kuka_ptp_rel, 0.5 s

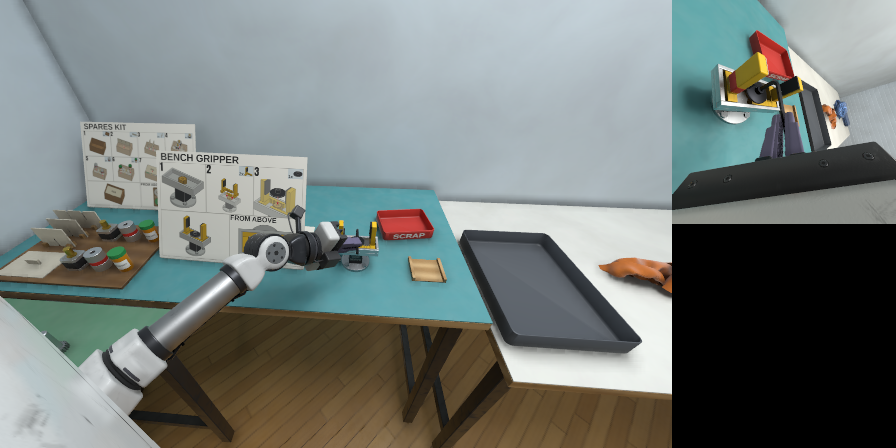R joints -114 83 86 124 66 34 -42, 671 224 974, 82 -41 -39, 20 -44 87, 5. Torso joints 582. Base. Camera 246 41 1387, 70 38 -61, 48 -88 0

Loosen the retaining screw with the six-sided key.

PTP_REL {A1 -0.23, A2 -0.20, A3 0.20, A4 0.12, A5 0.06, A6 0.01, A7 0.23}
GRIP(0.0)
